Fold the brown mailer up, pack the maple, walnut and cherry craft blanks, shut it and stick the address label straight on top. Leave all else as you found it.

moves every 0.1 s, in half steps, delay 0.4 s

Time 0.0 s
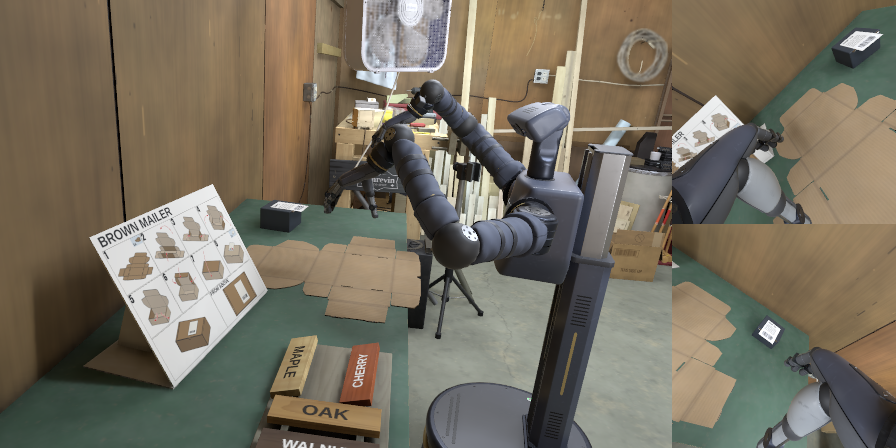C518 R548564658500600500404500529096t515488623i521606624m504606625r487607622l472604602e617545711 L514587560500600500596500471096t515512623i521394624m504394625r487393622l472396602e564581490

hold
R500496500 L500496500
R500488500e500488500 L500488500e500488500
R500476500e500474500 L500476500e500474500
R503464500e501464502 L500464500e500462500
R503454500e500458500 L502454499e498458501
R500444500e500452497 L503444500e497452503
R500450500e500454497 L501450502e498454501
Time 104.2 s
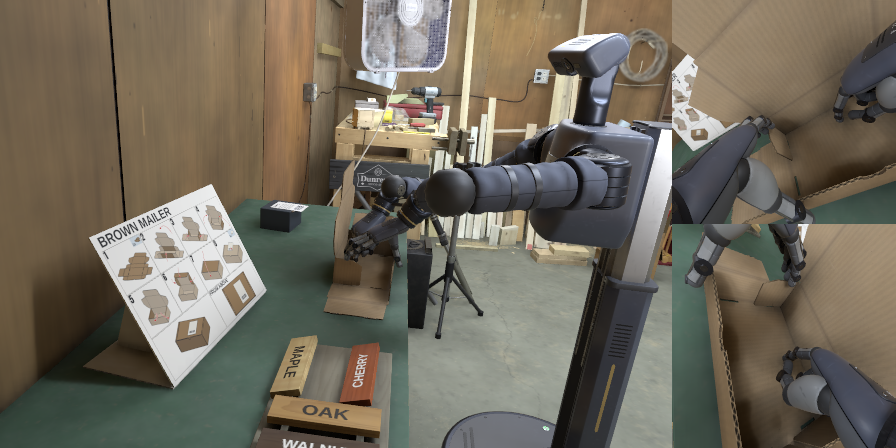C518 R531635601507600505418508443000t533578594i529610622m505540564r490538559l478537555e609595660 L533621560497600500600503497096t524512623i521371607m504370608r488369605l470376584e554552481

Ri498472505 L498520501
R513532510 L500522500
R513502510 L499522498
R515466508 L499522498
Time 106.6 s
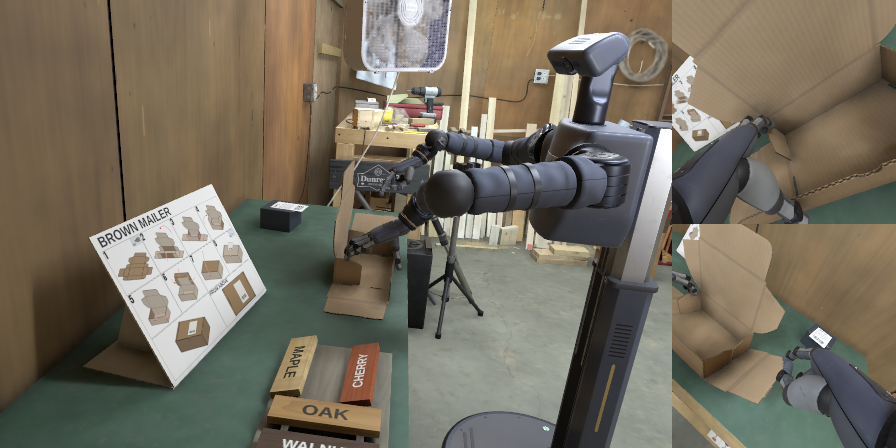C518 R558602654493596473400492497000t533578594i529610621m505540564r490538559l478537555e663560693 L534622560495600500600505497096t514509624i521371607m503369607r488369605l470376584e554553482

R493540477487504500500
hold
hold
hold
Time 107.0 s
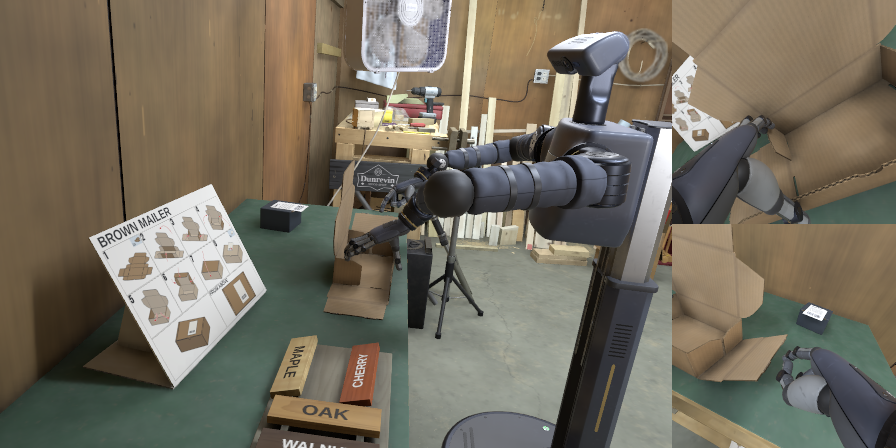C518 R559619655489588454401492510000t533578594i529610621m505540564r490538559l478537555e664565691 L534622560495600500600505497096t514510624i521371607m503369607r488369605l470376584e554552482

hold
hold
R496504501
hold
hold
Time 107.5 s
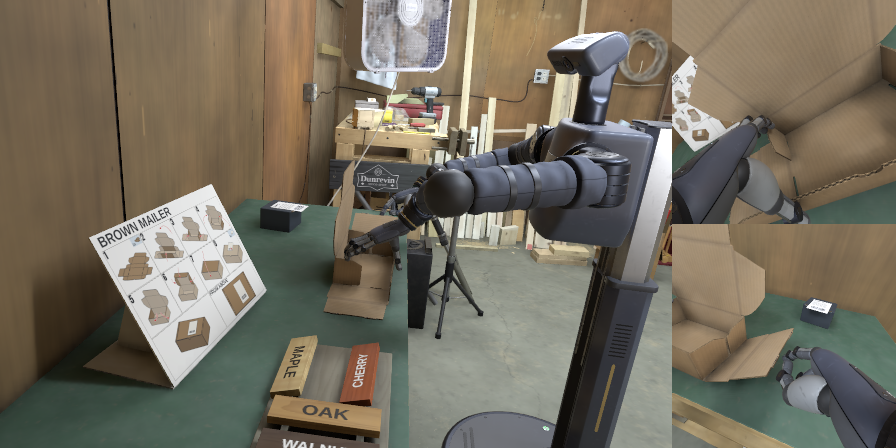C518 R559622653488586451401492511000t533578594i529610621m505540564r490538559l478537555e664567691 L534622560495600500600505497096t514510624i521371607m503369607r488369605l470376584e554552482

R495500497
R492494481
R490488464500498500500
R487478461502488506500
R485470468508476512500
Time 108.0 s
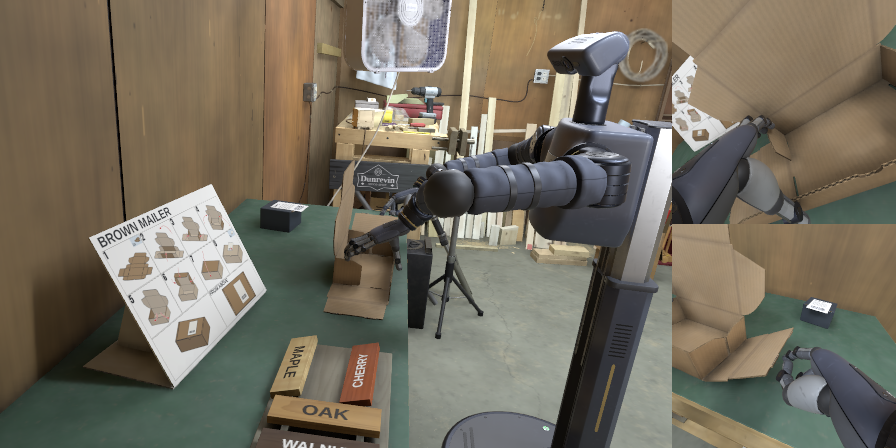C518 R558622653488586451401492511000t533578594i529610621m505540564r490538559l478537555e664567691 L534622560495600500600505497096t514510624i521371607m503369607r488369605l470376584e554552482

R483476475509470513500
R483482483512468514500
R483486486512468514500
R483486486512470514500
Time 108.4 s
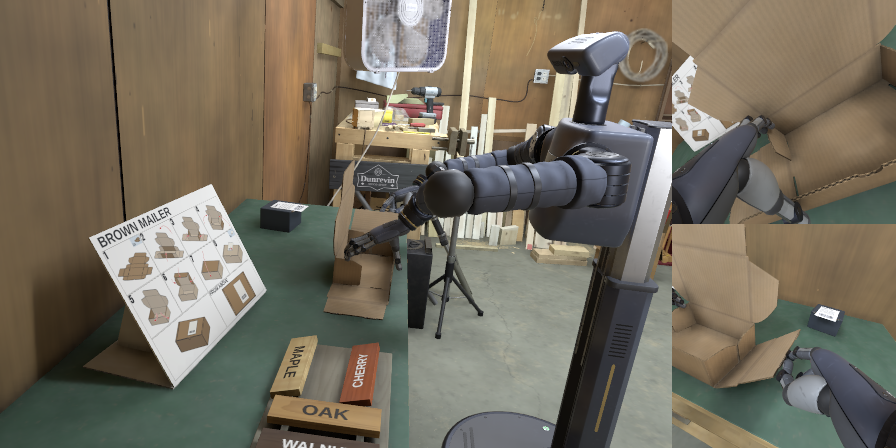C518 R557618645488587452401488502000t533578594i529610621m505540564r490538559l478537555e662570690 L534622560495600500600505497096t514510624i521371607m503369607r488369605l470376584e554552482

R481488487512470511500
R481488487513468510500
R480490486513468510500
R480492486512470511500
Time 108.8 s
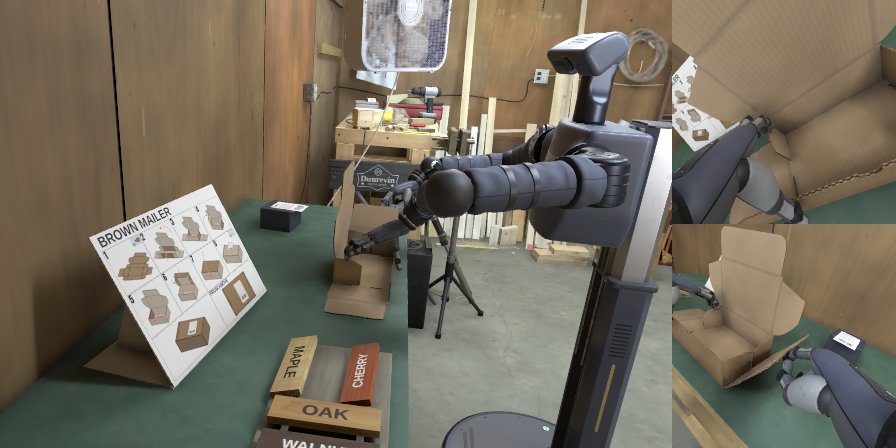C518 R554614642489590457405478478000t533578594i529610621m505540564r490538559l478537555e658575689 L534622560495600500600505497096t514510624i521371607m503369607r488369605l470376584e554552482

R477492486513468510500
R477492483514468507500
R477492480514468507500i502503499
R476492478514468507500
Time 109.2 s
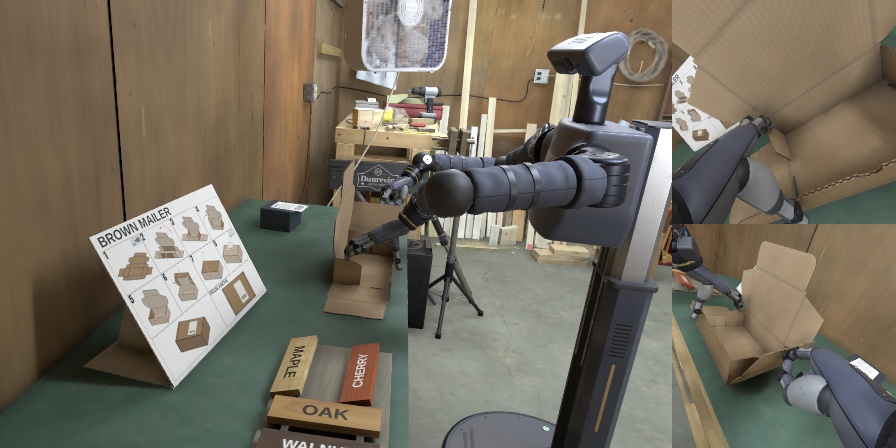C518 R550611640491593464415474455000t533578594i528609622m505540564r490538559l478537555e650580687 L534622560495600500600505497096t514510624i521371607m503369607r488369605l470376584e554552482

R476492476515466505500i504506498
R475490474515466505500
R475490471515468505500
R477492470515470503500i503507497
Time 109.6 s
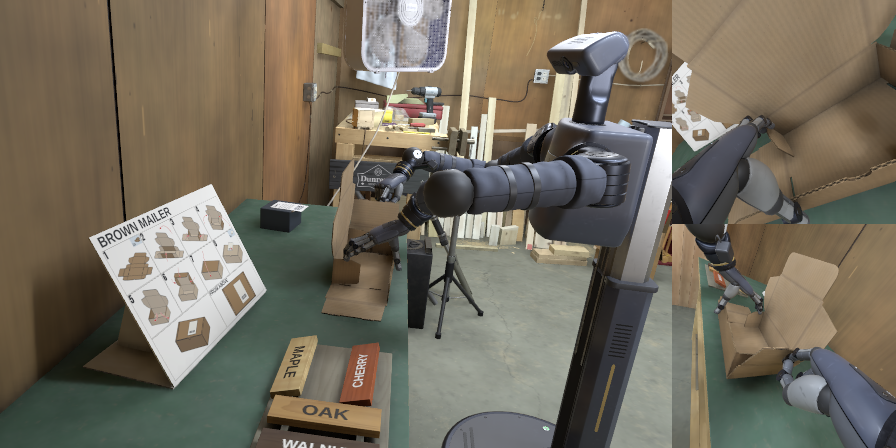C518 R546610637494596472429476433000t533578594i527605623m505540564r490538559l478537555e640583684 L533623560495600500600505498096t513510624i521371607m502366605r488369605l470376584e554553482

R483496477511482501500i503509497
Ri502510496
R496500493500500500500i502511496
Ri501511495
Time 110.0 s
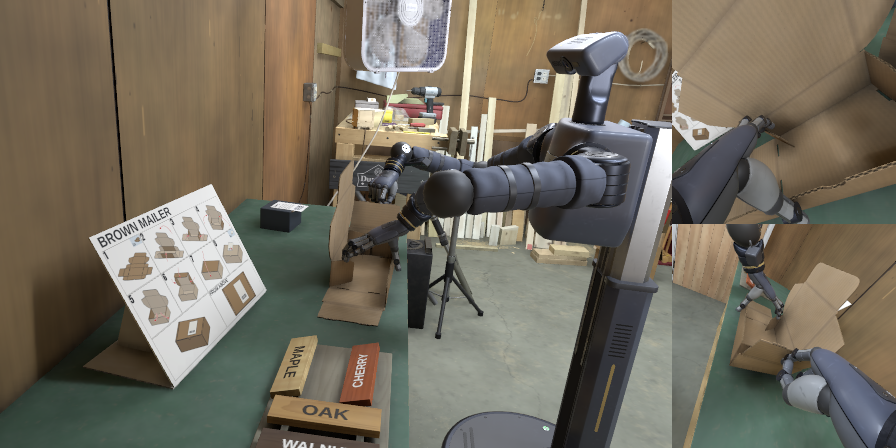C518 R542608633496598482448482416000t533578594i529603624m505540564r490538559l478537555e628584680 L533623560495600500600505498096t513510624i521371607m500364604r488369605l470376584e554553482

Ri501512495
R495498494i500512495
Ri501514494
Ri501514493
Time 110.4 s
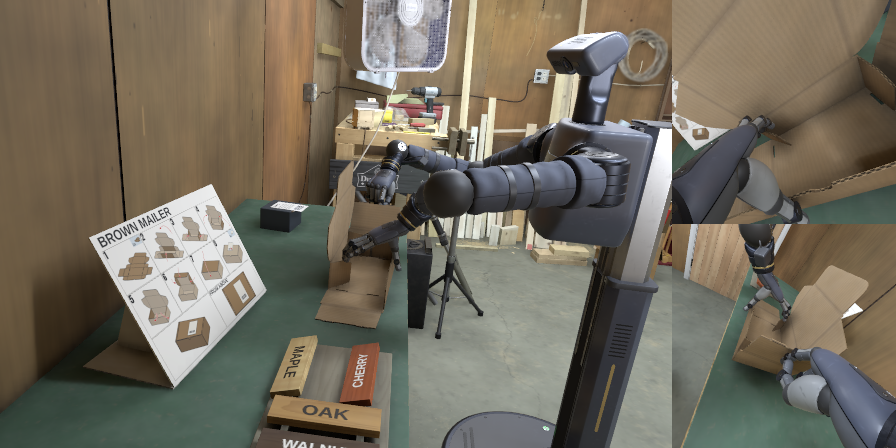C518 R541608632496599483451483414000t533578594i530604624m505540564r490538559l478537555e626584679 L533623560495600500600505498096t513509624i521371607m500364605r488369605l470376584e554553482

R497502497499502498500i501514493
R504508502493510498500
R509516508487518498500
R513518515485522497500i501510495 L503516495
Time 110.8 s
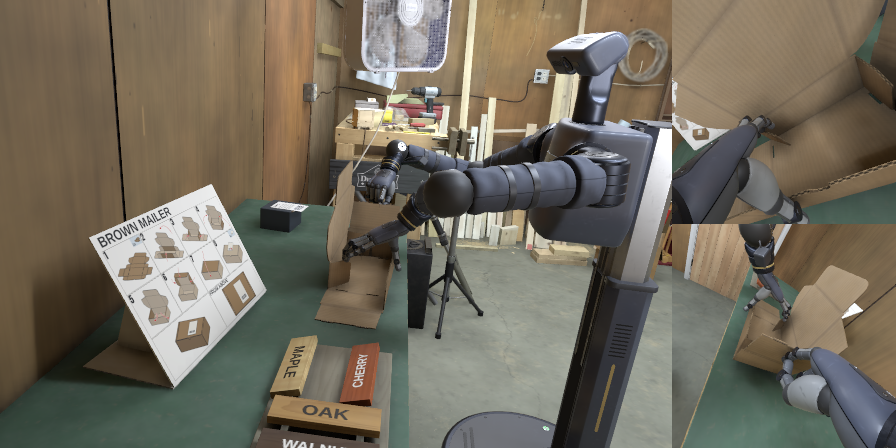C518 R541608632496599483451483414000t533578594i529609622m505540564r490538559l478537555e626583679 L533623560495600500600505498096t513509624i521371607m500364604r487369605l470376584e554553482

R517520520482524497500i501510495 L501512489
R518522524482526497500i500504498 L498510486501504489500
R518522521483524499500i500501500 L496510483
R514520517486518499500i500497502 L494510481
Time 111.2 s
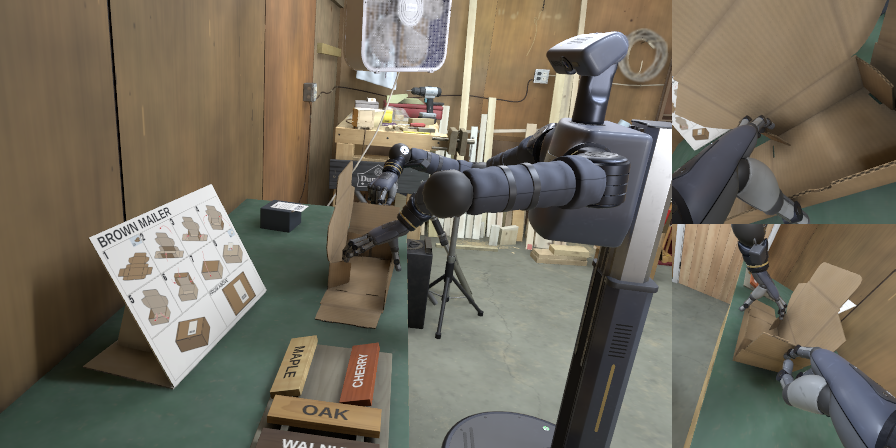C518 R543611634495597477443478421000t533578594i529617618m505540564r490538559l478537555e632585680 L533623560495600500600505498096t514509624i521371607m501365605r488369605l470376584e554553482

R509516513490512498500i500496502 L493508480499502490500
R502508506496506498500i500493503 L493508480e506492479
Ri500493503 L493508480501502492500e505490485
Ri500494503 L494510481e506494482
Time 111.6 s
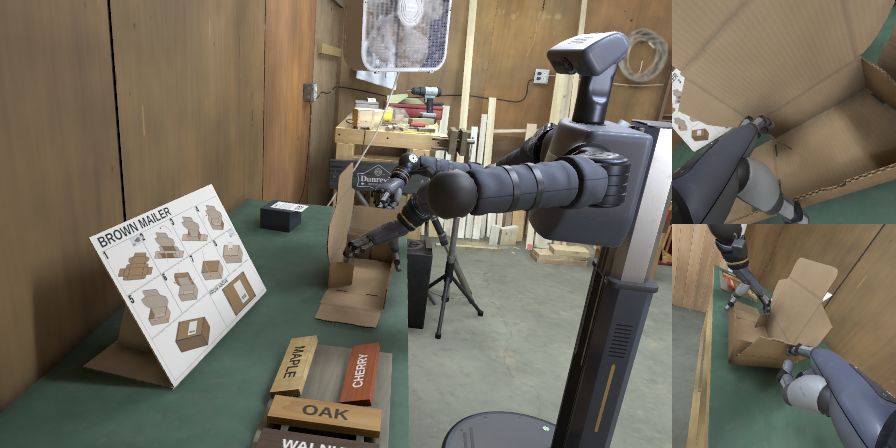C518 R548615638491594466431470435000t533578594i529620617m505540564r490538559l478537555e644586683 L533622557496600500600504496096t514509624i521371607m504371608r488369605l470376584e555552478

L495508485499502493500e505502485
Le503504492
L496510495t497499500
Lt495498500
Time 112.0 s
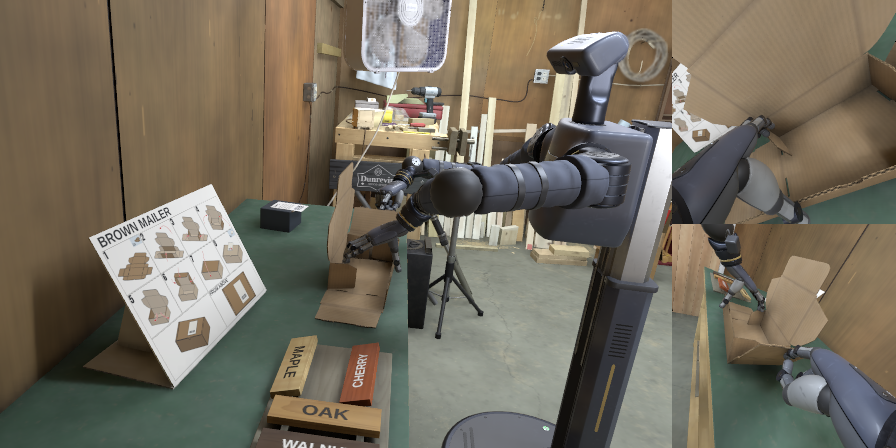C518 R548615639491593464429469437000t533578594i529611621m505540564r490538559l478537555e645586683 L532621554497600501600503494096t514509624i521371607m504376610r488369605l470376584e556550474

Lt493498499
hold
hold
Lt498499500
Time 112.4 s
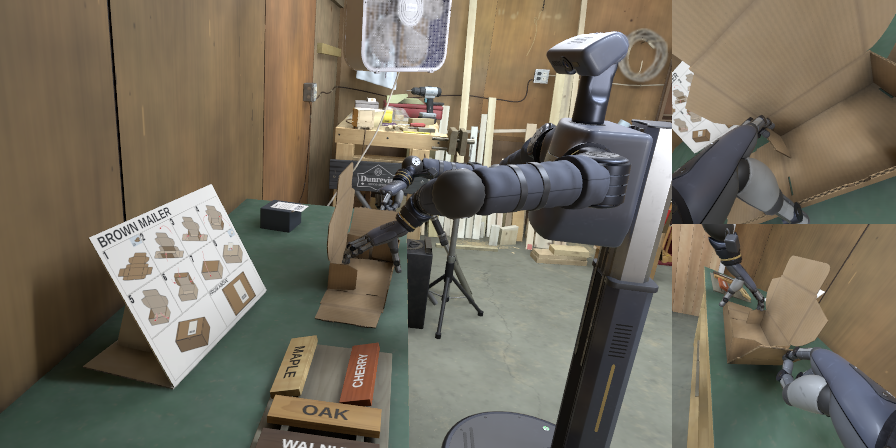C518 R548615639491593464429469437000t533578594i529610622m505540564r490538559l478537555e645586683 L532621553497600500600503494096t512509624i521371607m504376611r488369605l470376584e557550473

R499502498 Lt500499500
Lt501499500
Lt502499500
hold
L496510498t502499501
Lt502500501
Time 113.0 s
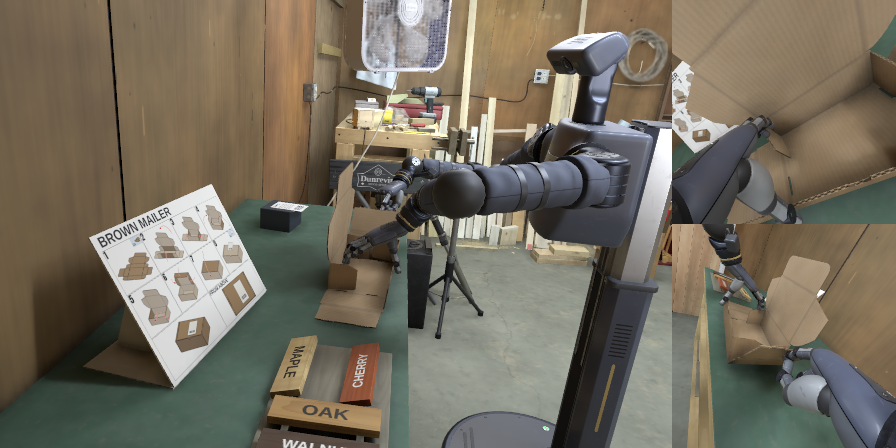C518 R548615639491593464429469437000t533578594i529610622m505540564r490538559l478537555e645586683 L532621553497600500600503494096t508508622i521371607m504376611r488369605l470376584e557550473

L495510497t503500501
L492508497
L490508495
R496498495 L490508495
R495496488 L493508495t498499500
R496494483 Lt495498500
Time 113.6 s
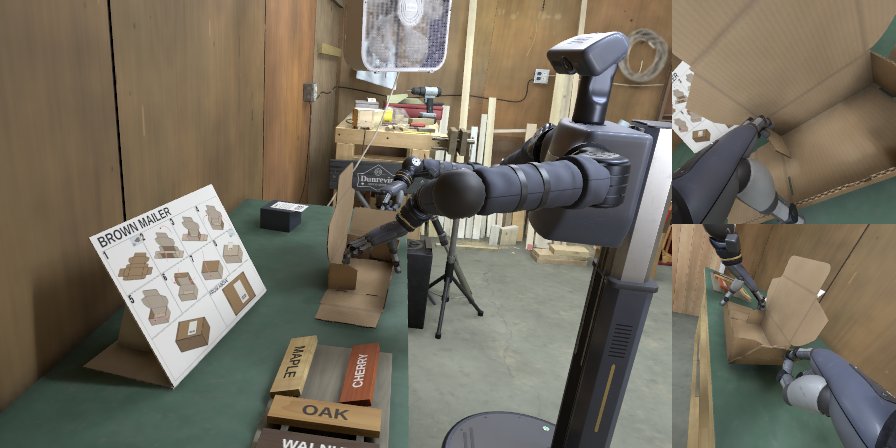C518 R548615639491593464429469437000t533578594i529610622m505540564r490538559l478537555e645586683 L532621552497600500600503493096t510509623i521371607m504377611r488369605l470376584e557550473

R494492481 L496508495t493498500
R494492481
R496494483
R497496487
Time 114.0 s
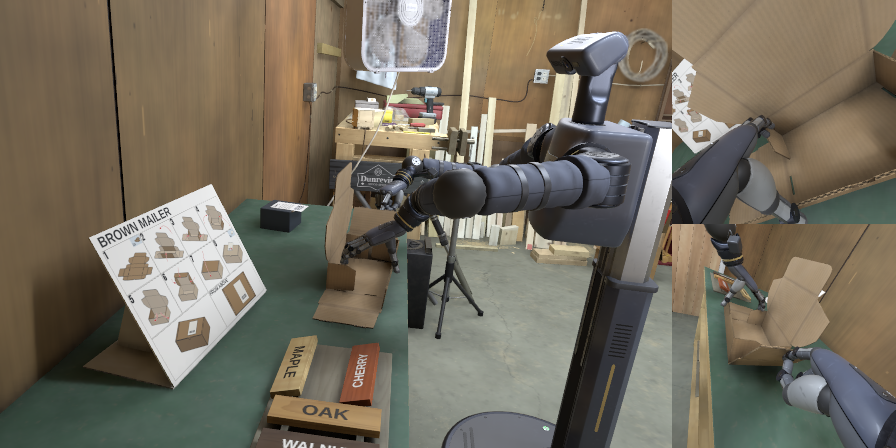C518 R548615637491593464429469437000t533578594i529610622m505540564r490538559l478537555e645586683 L531621552497600500600503494096t510509623i521371607m503377611r488369605l470376584e557550472

Ri500501499
hold
hold
hold
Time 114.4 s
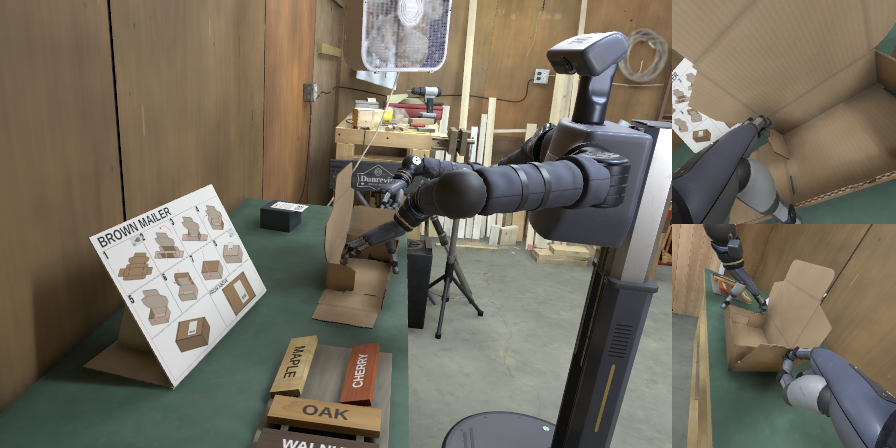C518 R547613634491593464429469437000t533578594i529610622m505540564r490538559l478537555e643586682 L531621552498600500600502494096t504508623i521371607m503377611r488369605l470376584e557550472

Ri499500500 L496508498
L495506497
L495504497
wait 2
Ri501500500 L497506497
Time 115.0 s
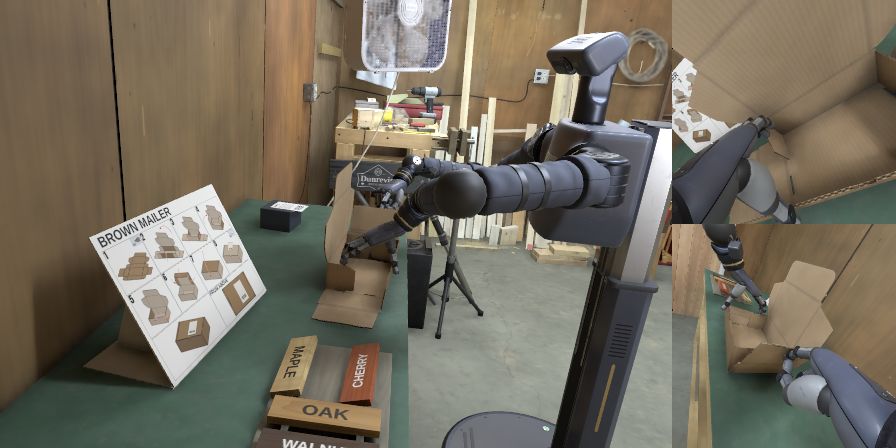C518 R547613633491593464429469437000t533578594i528609621m505540564r490538559l478537555e643586682 L530621552498600500600502494096t504508623i521371607m503377611r488369605l470376584e557550472

hold
hold
R495496488
R495490478503502500500i500501500e491494502
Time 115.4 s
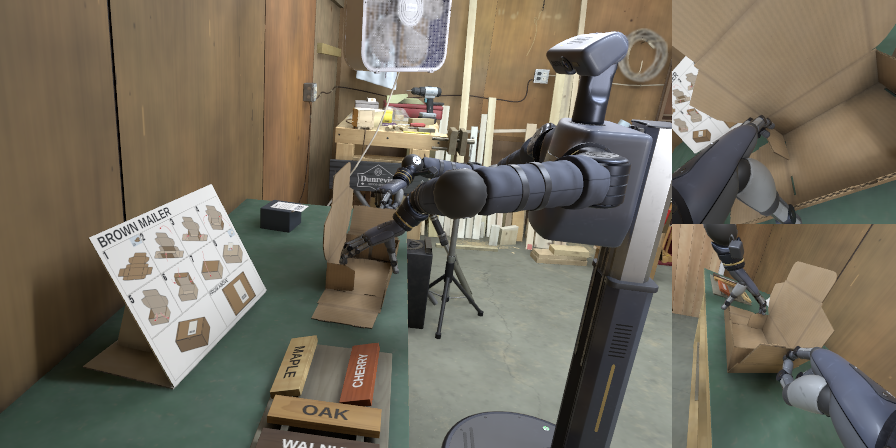C518 R547613633491593464429469437000t533578594i528609621m505540564r490538559l478537555e643586682 L530620551498600500600502494096t504508623i521371607m503376611r488369605l470376584e557549472

R493488474506500500500e486492502
R492490475508496501500e480496499
R488488474510492499500i501501500e472498495
R488488474513490500500i501502500
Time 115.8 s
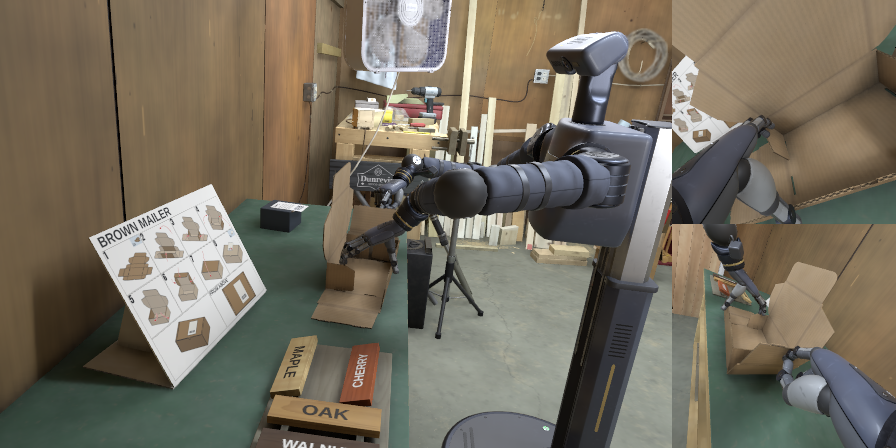C518 R547612631491593465428469437000t533578594i529609621m505540564r490538559l478537555e642586682 L530620551498600500600502494096t504508623i521371607m503376611r488369605l470376584e557549471

R486490475513490500500
R488492476511490501500i500502499
R493496485507494499500i500500499
R496500495503498500500
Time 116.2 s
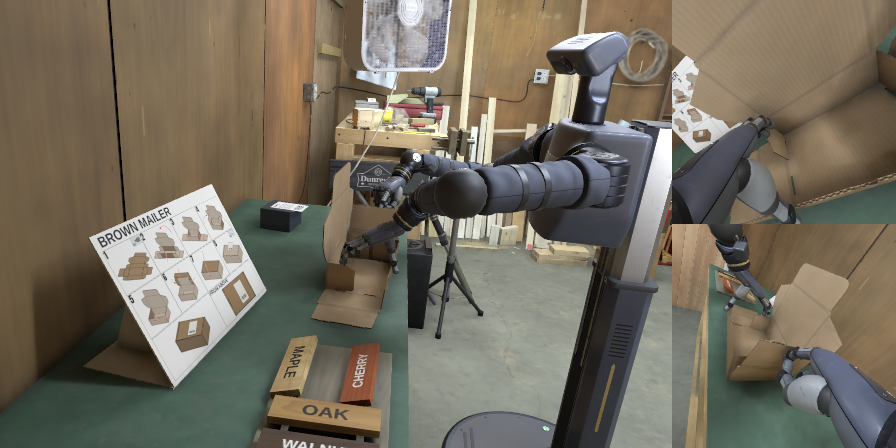C518 R545609626492596472432474432000t533578594i529610622m505540564r490538559l478537555e637585682 L530620551498600500600502494096t504508623i521371607m503376611r488369605l470376584e557549471

Ri500501499
hold
R499500498
R499500498i500501500
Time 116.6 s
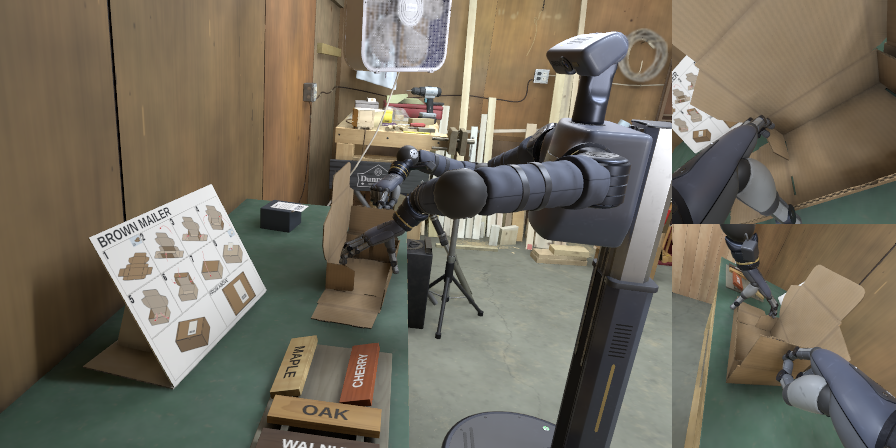C518 R543608623493597477435478427000t533578594i529610621m505540564r490538559l478537555e632585680 L530620551498600500600502494096t504508623i521371607m503376611r488369605l470376584e557549471

hold
L499510498
L499514498500500497500
L499516498
L497518497500500497500
L497520497500500497500
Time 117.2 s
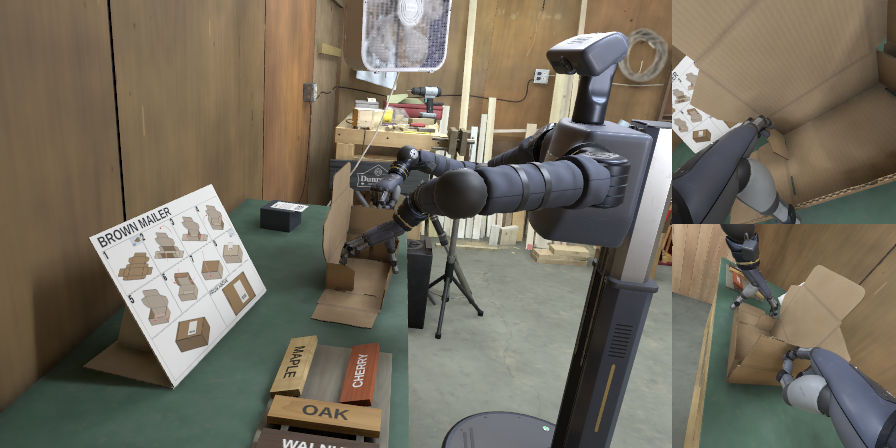C518 R543608623493597477435478427000t533578594i529610621m505540564r490538559l478537555e632585680 L530620551498600500600502494096t504508623i521371607m503376611r488369605l470376584e557550471

R495500497503494500500 L497522497
R488500489506486500500 L497524497499500496500t497498500
R481500484508480501500i501501500 L497524497t495498499
R480500483510478499500 Lt495498499
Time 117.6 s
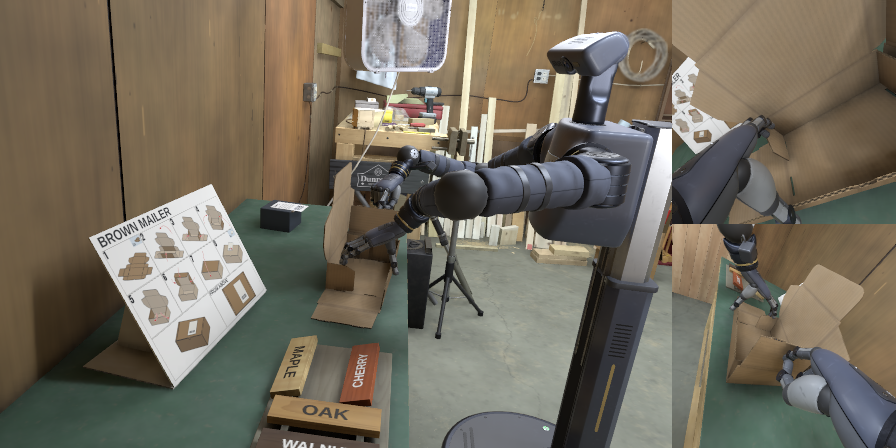C518 R543608623493597477435478427000t533578594i528610621m505540564r490538559l478537555e632585680 L530621551495600501600505494096t504508623i521371607m503377611r488369605l470376584e557551471

R480500483510478499500 L495520497501500492500t496498499m501503503
R480500483511480501500 Lt497498499
R485500486508484501500i501502499 Lt499498500
Ri501502499
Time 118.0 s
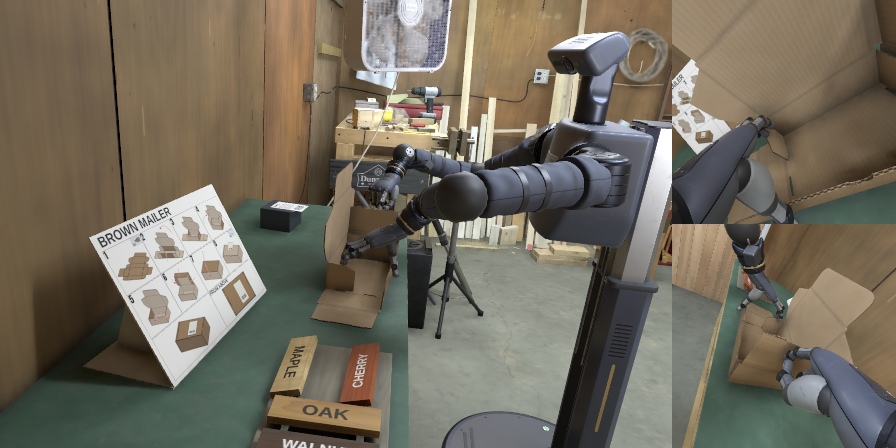C518 R541608621495598482445482419000t533578594i529610622m505540564r490538559l478537555e625585677 L530622551493600500600507494096t499507622i521371607m503374609r488369605l470376584e557552472

hold
hold
Ri500502499
Lt492497499
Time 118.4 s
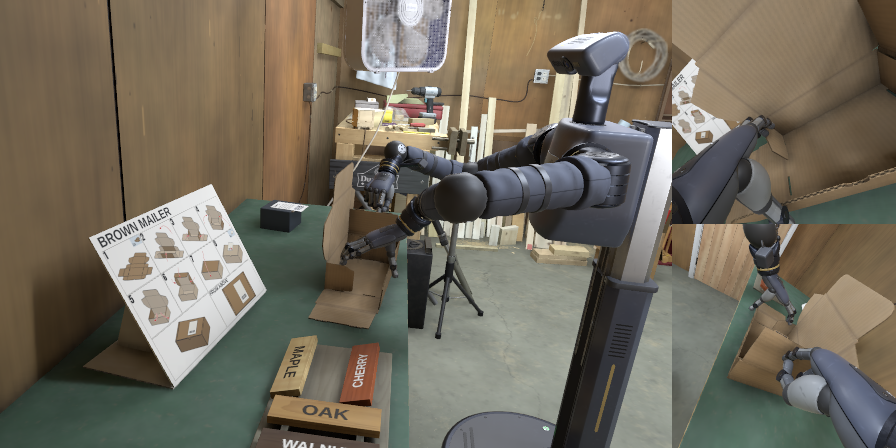C518 R539607618496599486454486412000t533578594i529609622m505540564r490538559l478537555e619584675 L530622551492600501600508494096t497507621i521371607m503374609r488369605l470376584e557552472

Lt488498497
Lt491499497
Lt498500499
Lt503500501m500504504
Ri499502499 Lt504499501m499504503
Lt502501500
